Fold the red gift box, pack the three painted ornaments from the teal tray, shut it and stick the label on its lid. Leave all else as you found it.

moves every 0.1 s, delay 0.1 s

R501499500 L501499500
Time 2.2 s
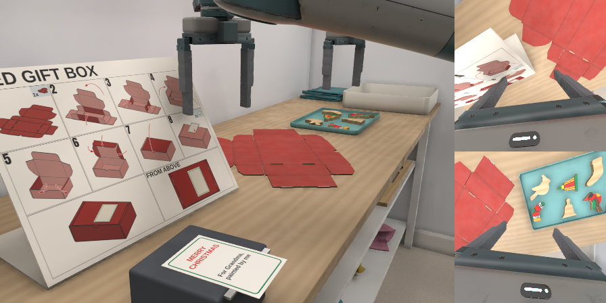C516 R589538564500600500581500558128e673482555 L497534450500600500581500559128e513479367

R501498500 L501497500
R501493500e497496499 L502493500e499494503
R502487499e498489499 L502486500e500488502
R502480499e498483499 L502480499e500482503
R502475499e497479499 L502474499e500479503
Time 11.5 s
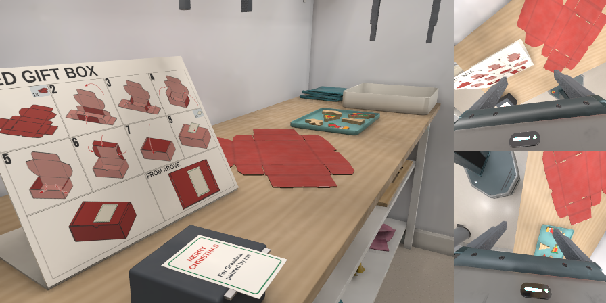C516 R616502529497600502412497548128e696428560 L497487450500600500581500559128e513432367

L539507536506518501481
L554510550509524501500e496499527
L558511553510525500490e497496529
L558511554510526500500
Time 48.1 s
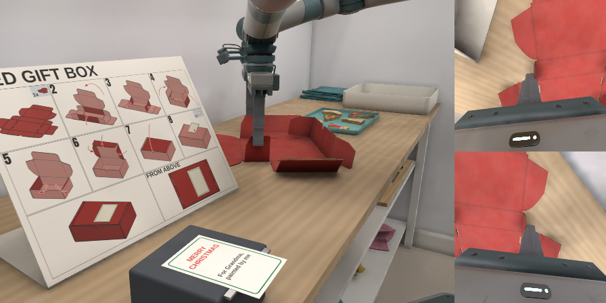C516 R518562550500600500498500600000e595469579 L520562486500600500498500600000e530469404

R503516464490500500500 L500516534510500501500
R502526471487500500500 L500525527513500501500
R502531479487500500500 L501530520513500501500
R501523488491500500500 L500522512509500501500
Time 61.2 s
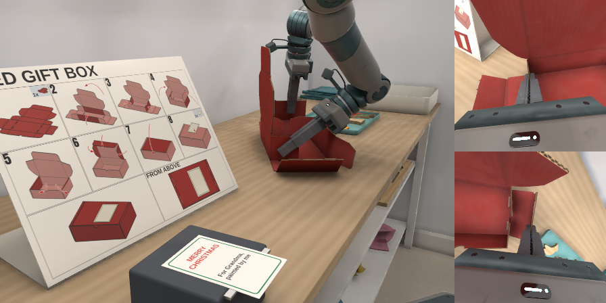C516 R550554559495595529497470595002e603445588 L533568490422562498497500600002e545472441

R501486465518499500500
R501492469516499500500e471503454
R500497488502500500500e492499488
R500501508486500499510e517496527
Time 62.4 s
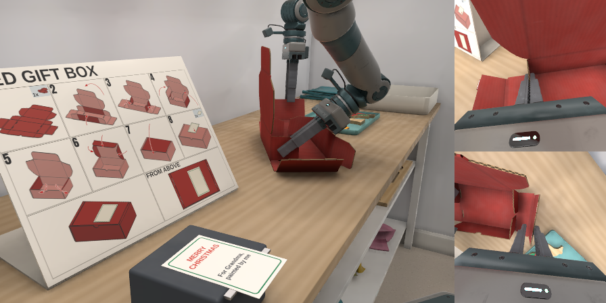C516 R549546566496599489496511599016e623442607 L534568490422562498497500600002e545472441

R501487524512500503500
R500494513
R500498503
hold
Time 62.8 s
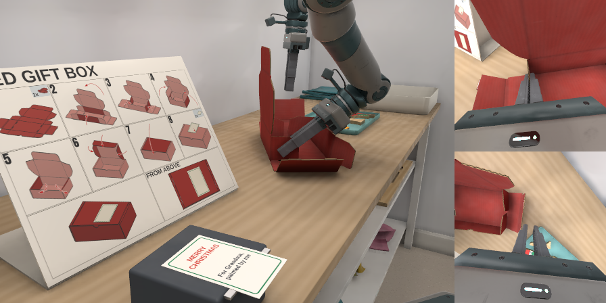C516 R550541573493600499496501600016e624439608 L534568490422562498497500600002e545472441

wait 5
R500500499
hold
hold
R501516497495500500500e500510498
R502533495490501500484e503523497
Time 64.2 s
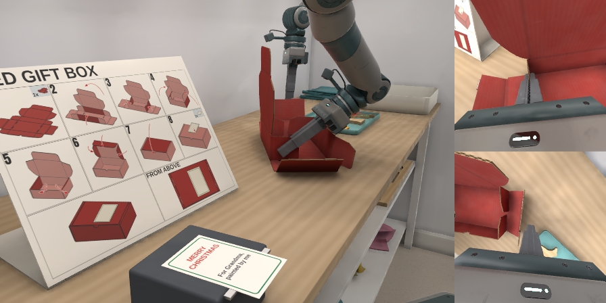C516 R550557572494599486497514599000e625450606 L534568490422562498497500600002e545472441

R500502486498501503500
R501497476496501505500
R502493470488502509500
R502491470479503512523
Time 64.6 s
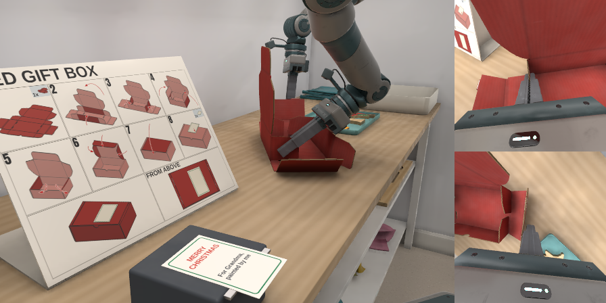C516 R550559568491598483497517598000e626451606 L534568490422562498497500600002e545472441

R502493470475505515500
R501497470478506516540e538524511
R501500469488506515500
R501501468498506513500
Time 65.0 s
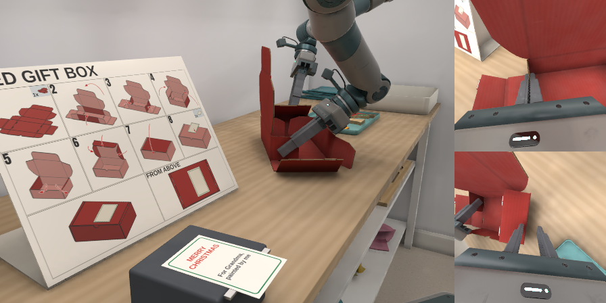C516 R551556557474588460497541591045e638458611 L534568490422562498497500600002e545472441

R502503468506504510500
R502504470510503508503
R502509473516501505500
R501513481523501504500e481520481
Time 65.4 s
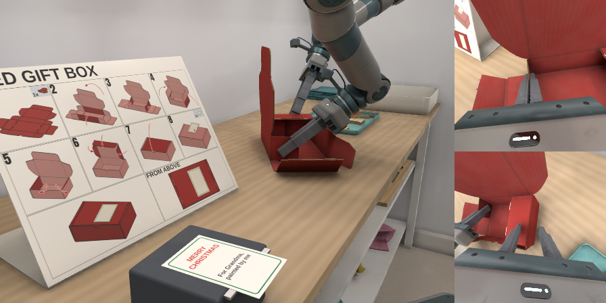C516 R551557547460584464497538592048e641460612 L534568490422563498497500600002e545472440

R500519491528501502500
R498524500528501502482
R498520504521500502500
R499512503511500501500
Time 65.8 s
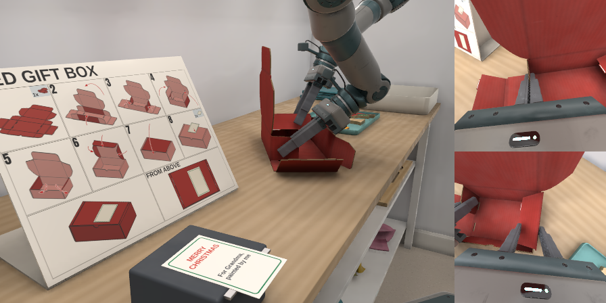C516 R551563544456590494497506600031e634469603 L534568490422563498497500600002e545472441

R500507500
R500505500501500499490
R500506503500500499469
R500509504
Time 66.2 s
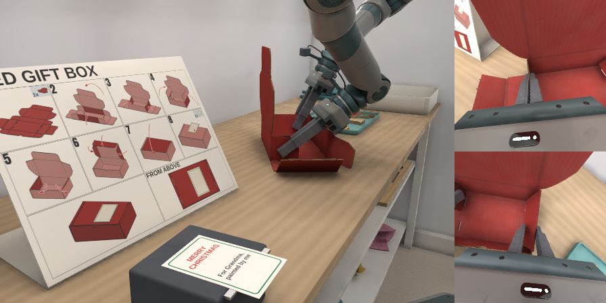C516 R551565545456590499497500600026e633470602 L534568490422563498497500600002e545472441

R501510503
hold
hold
hold
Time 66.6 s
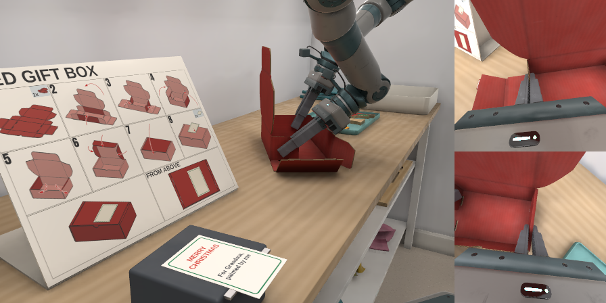C516 R551565547456590498497500600009e634469603 L534568490422562498497500600002e545472441

hold
hold
hold
hold
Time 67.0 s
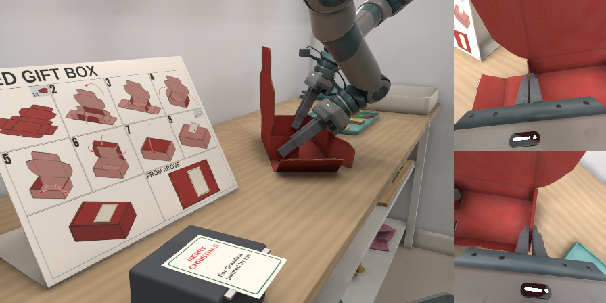C516 R551566547456590499497500600008e634470603 L534568490422562498497500600002e545472441

hold
hold
hold
hold
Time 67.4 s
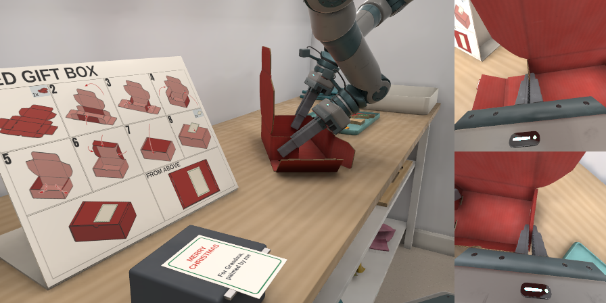C516 R551566547456590499497500600008e634470603 L534568490422562498497500600002e545472441

L500504499500500497522e499502495
L502501499e500505491
L513491499e501510485
L526480500e503513483
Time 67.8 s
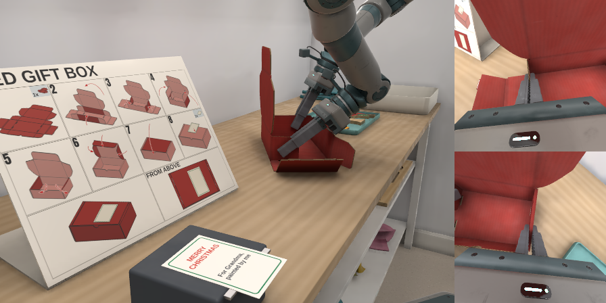C516 R551566547456590499497500600008e634470603 L534568490422563498497500600002e546473440

L535468502e502508489
R500507498 L536461507502501497519e498498497
R500507498502503500500 L526460511506503492500e489484493
L511464517509504486494e480473482
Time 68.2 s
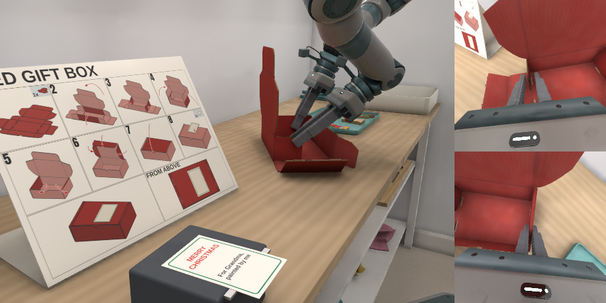C516 R551566546456590498496500600008e633469603 L545558491424565499498500600021e545475436

L500473528515507478500e475465467
L495483536519509472495e475464455
L494489541521511468500
L494490545522512467496
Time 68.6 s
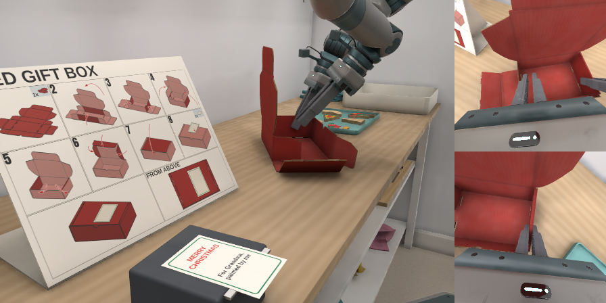C516 R551566546456590498496500600008e633470603 L546550499440579514503485599012e539466427

L493491550522512468500e489478461
L490492555521510471500e493483480
L487496558516507479500e497490507
L485502558510504487494e501497528
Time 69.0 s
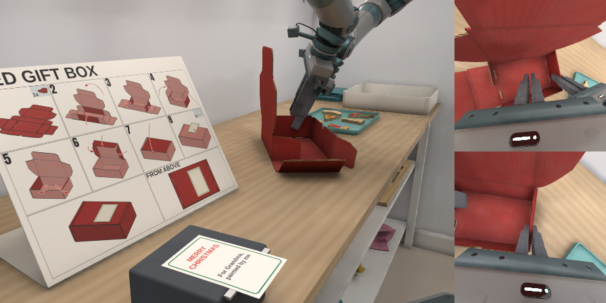C516 R551566546456590499496500600008e634470603 L544548519480588543505457590006e534457415

L485508557e505503544
L485512554e508505549
L489516545501500500500e510509545
L493518534e511512536
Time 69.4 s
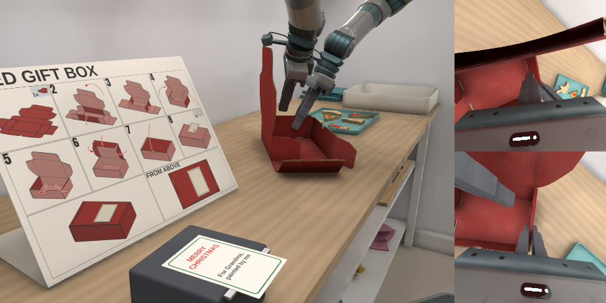C516 R551566546456590499496500600008e634470603 L540550536489587549503451587000e535457426

L497514520e509510522
L498507508e505506511
L499502501
hold
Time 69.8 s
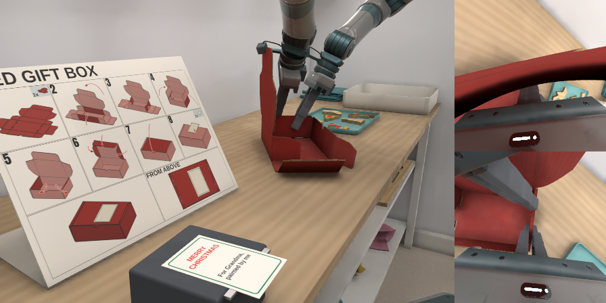C516 R551566546456590499496500600008e634470603 L538555546488586549503451587000e538460436

hold
hold
hold
L500500499
L499500499
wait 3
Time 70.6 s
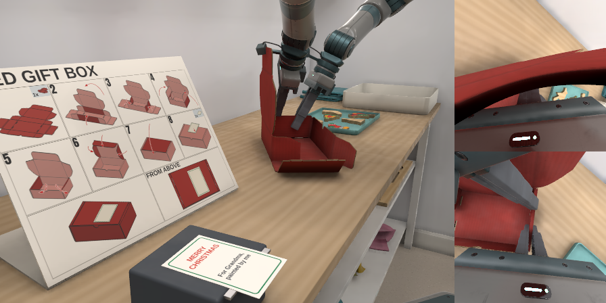C516 R551566546456590499496500600008e634470603 L537555546488586549503451587000e538460436

R501508500 L502502499501500501500
R501510499 L503504499501499502500
R501512499 L503506499
R501514499 L502508499
R501516499 L502510499
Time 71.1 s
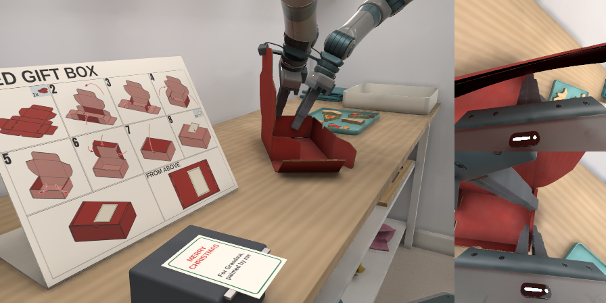C516 R551566546456590499496500600008e634470603 L538555545486585550504450586000e539462435

R501518499 L502512499
R501520499 L502514499
R501522499 L502516499
L502518499
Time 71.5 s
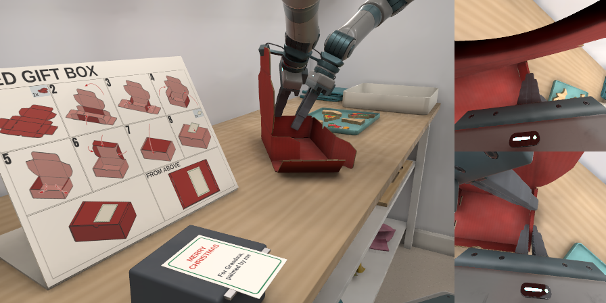C516 R551566546455589499496500600009e634470603 L538556545485585551504449586000e539463435

L502519499
L502520499
hold
hold
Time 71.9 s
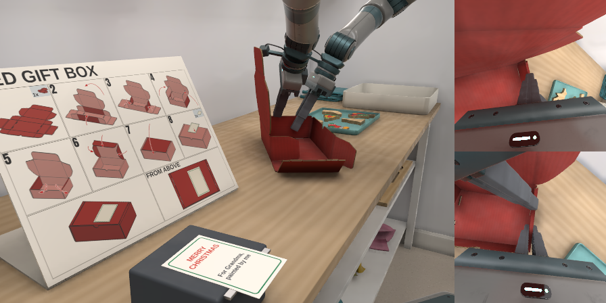C516 R550567546455589499496499600009e634471602 L538556545486584552504448585000e539463434

hold
hold
hold
hold
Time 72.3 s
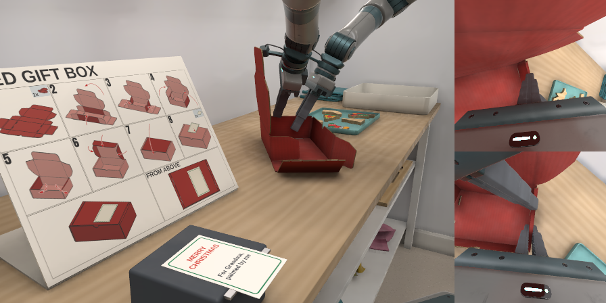C516 R550567546455589499496499600009e634471602 L538556545486584552504448585000e539464434

R501519499 L502520500
R501520499 L502522500
R501522499 L502524500
R501523499 L502525500
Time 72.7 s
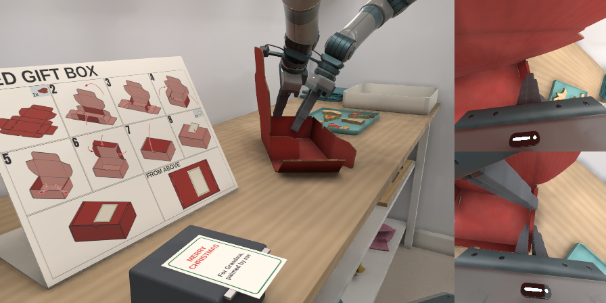C516 R550567546455589499497499600009e634471602 L538556545486584552504448585000e540464434

hold
hold
hold
hold
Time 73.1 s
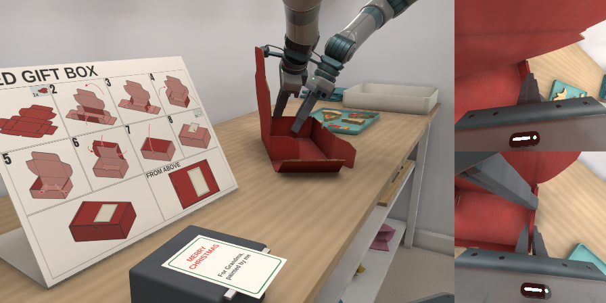C516 R550568546455589499496499600010e634472602 L538556545486584553504447585000e540464434

hold
hold
R501511499500500499500 L503510497e501500505
R500506499500500500500 L506497493496500500500e496490500
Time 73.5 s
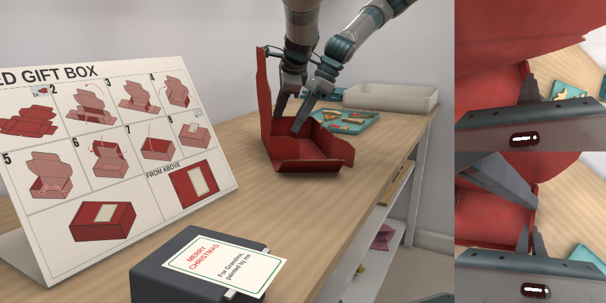C516 R550568546455589499497499600009e634472602 L538556545486584553504447585000e540464434

R500505499 L510484484494503501500
R500504499 L514474473492507502500
L519473455488514506500
L525484439482522508500e484456486
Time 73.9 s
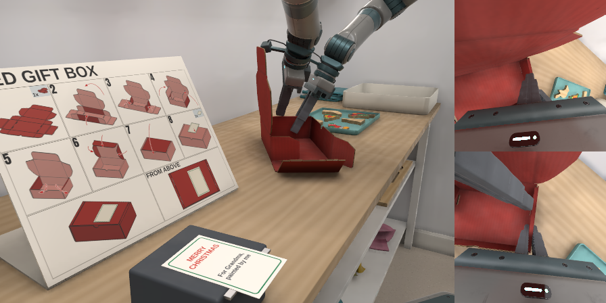C516 R550568546455589499496500600009e634472602 L541551540487587547509454588000e535456430

L528493428478527510500e486455491
L528496425476529510500e489456497
L532499429477533509500e493462503
L536501435478537508500e496468509
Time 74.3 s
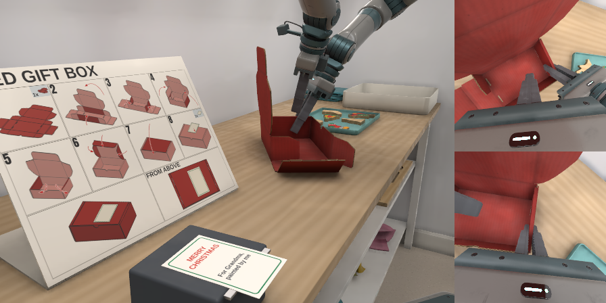C516 R550568546455589499496499600009e634472602 L550548516488595529542479588000e531441427

L540505446481540506500e499481512
L543508456484542504500e502495513
L545511464485544502500e503504514
L546512468486545501500e504511514
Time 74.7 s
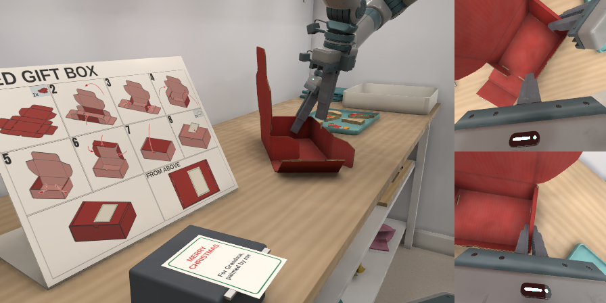C516 R550568546455589499497499600009e634472602 L564549498490599513580500560000e531437431

L545512470487544500500e506519513
L542511473488541500500e507519516
L529508480492529500500
L515504490
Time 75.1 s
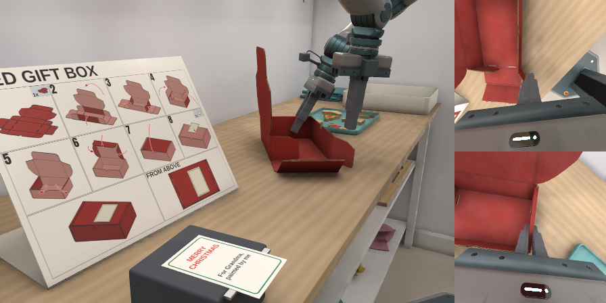C516 R550568546455589499496499600009e634472602 L579553487493600502599507512000e533443436

hold
hold
hold
hold
hold
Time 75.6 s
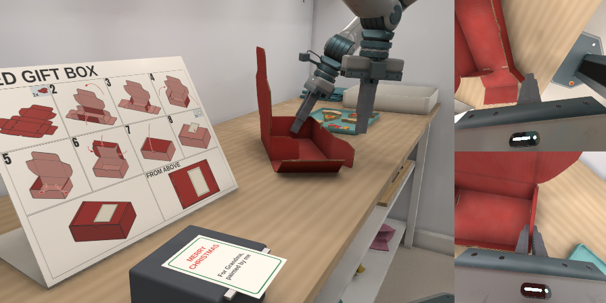C516 R550568546455589499496499600009e634472602 L581554486493600500600507504000e533443436

L501500500
hold
L501500500
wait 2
L499517498e503522490
L497533496e506536485
L495542492e508543480
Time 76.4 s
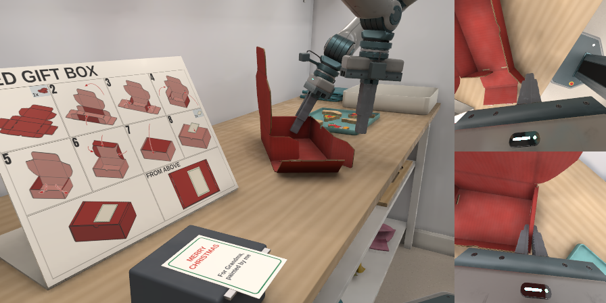C516 R550568546455589499496499600009e634472602 L581555486493600501600507504000e534445436

L491538488e508540474
L485525483500500500500e503524469
L477511479
L471501481
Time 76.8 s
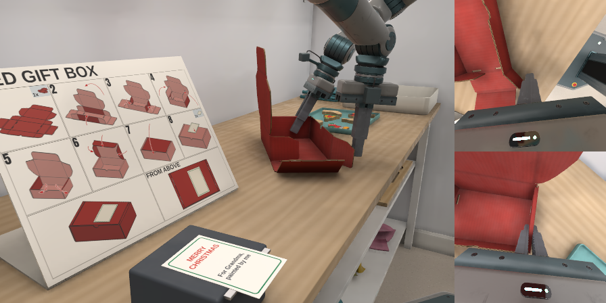C516 R550568546455589499496499600009e634472602 L577569482494600500600506504000e535458424

L469498487500500500522
L473497500
L478497512500500500540
L484498523500500501532
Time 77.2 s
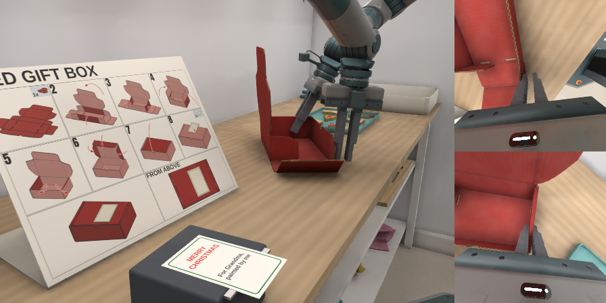C516 R550568546455589499497499600009e634472602 L568569478494600500600506504022e534455419

L489499530500500501527
L492499533
L494499534500500500496e504499529
L497499534e505500529
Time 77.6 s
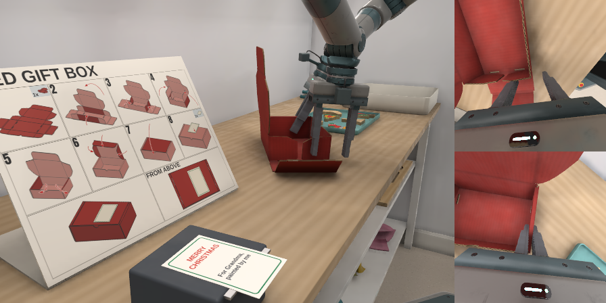C516 R550568546455589499497499600009e634472602 L563569489493600500600507504067e535454428

L500499532501500500475e506501528
L506499522
L511500511501500501472
L510500503
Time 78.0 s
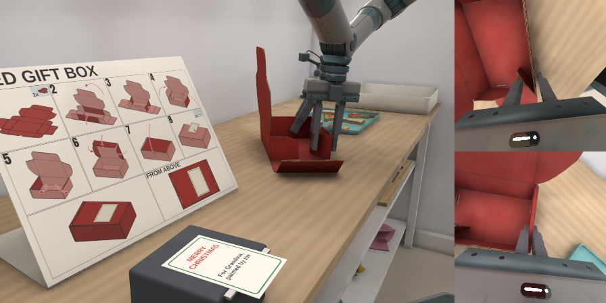C516 R550568546455589499496499600009e634472602 L563569499494600500600506505024e536454436

L506500500500501500500
L503500500500501500497
hold
hold
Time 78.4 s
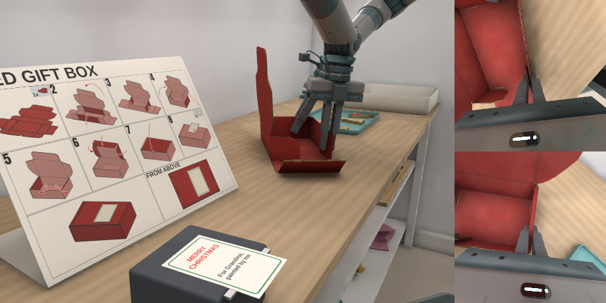C516 R550568546455589499496499600009e634472602 L565569499493600500600507504009e537455437

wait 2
L501500500
L496499499
L492499497500500500526
L491499484
L495499468500500500540
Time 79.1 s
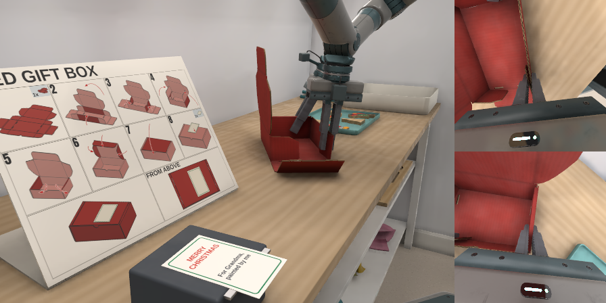C516 R550568546455589499497499600009e634472602 L563569499493600500600507504026e536454435

L503500456500500500532
L507497453500500500505e493496464
L509479463e491483472
L507460477500497500494
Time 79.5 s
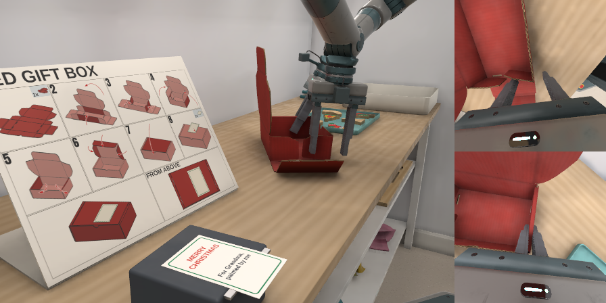C516 R550568546455589499497499600009e634472602 L564568486493600500600507504066e534454425

L502455486501484500500
L496464487501469499514
L491479485501457498500e499499470
L487490485502451498512e502507469
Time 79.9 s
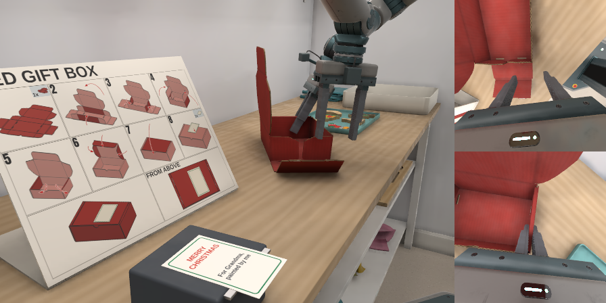C516 R550568546455589499497499600009e634472602 L564554479493600500596506527073e531447413

L486496486502449499500e503510469
L486498486502448499512e505513470
L486498487503448499500e506513470
L486499486503448499512e507513470
